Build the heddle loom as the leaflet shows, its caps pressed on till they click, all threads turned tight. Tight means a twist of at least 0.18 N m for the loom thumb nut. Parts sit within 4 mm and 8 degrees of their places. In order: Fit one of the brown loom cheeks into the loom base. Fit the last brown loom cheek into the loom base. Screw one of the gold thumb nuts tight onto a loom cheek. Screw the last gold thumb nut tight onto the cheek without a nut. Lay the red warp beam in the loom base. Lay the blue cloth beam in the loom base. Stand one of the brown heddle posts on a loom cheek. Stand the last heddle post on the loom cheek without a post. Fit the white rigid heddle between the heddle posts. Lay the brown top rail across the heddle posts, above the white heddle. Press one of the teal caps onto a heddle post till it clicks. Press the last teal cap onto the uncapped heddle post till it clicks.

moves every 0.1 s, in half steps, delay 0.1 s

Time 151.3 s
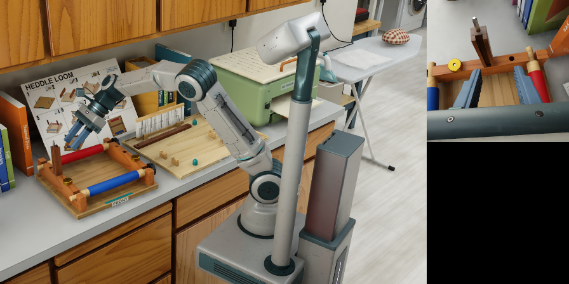C528 R398715640440569461446501584043e496646610

R551504610500528496500
R555504606500528496500
R563502603500528498500e518492519
R566502599500526498500
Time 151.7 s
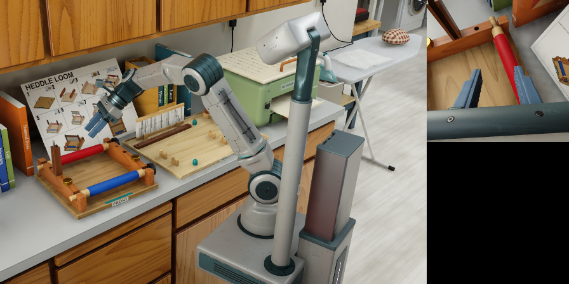C528 R410716662435571473463502593043e500644615

R570502596500526496500
R574500596502528496500
R578500594502528496500
R578500590500528498500
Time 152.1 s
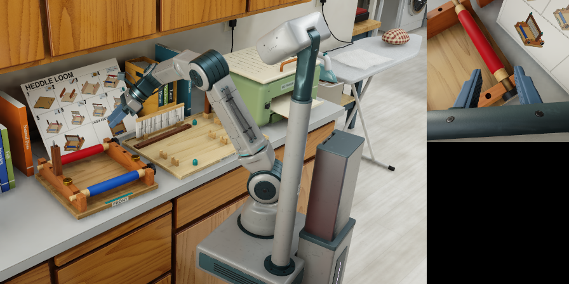C528 R425716682432572486482502598043e505642620

R580502588500526496500e515496517
R584500587500526496500e513498517
R585498583500526496500e514498519
R585498583500528498500e514498521
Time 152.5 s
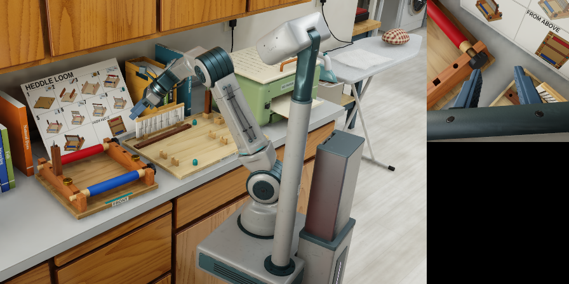C528 R442717699432574498501503600043e508641624

R585498585500528498500
R585500585500528496500
R585500585502526496500
R585500585502526496500
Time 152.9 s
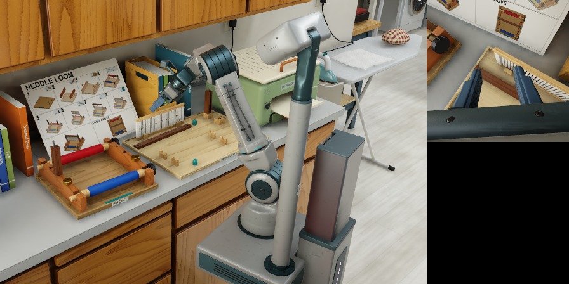C528 R460716717435575511521503598043e510642629

R585500585500528498503
R585500585500528498500e497516536
R587498585500528496500
R587500583500526496500
